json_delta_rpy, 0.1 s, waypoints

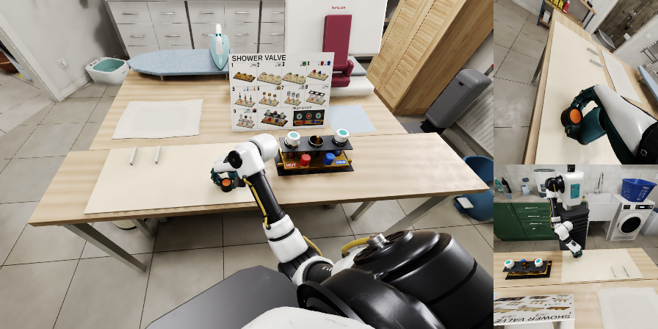R 459 -185 32, 0 0 -100, 76 65 0, 36, tips 15 21 124, 24 72 125, 5 72 125, -10 40 58, -21 40 53. Base. Camera 80 -41 630, 54 -32 -78, -48 -88 2

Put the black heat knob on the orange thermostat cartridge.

{"arm": {"position": {"x": 0.0, "y": 0.0, "z": 50.0}, "rotation": {"roll": -0.1, "pitch": 0.0, "yaw": 0.0}, "grip": 0.22, "thumb": {"thumb_x": 2.5, "thumb_y": 28.5, "thumb_z": -8.9}, "index": {"index_x": -1.8, "index_y": -16.1, "index_z": -3.9}, "middle": {"middle_x": -0.1, "middle_y": -14.7, "middle_z": -4.9}, "ring": {"ring_x": -0.1, "ring_y": 0.8, "ring_z": -1.6}, "little": {"little_x": 0.2, "little_y": 0.6, "little_z": -0.8}}}
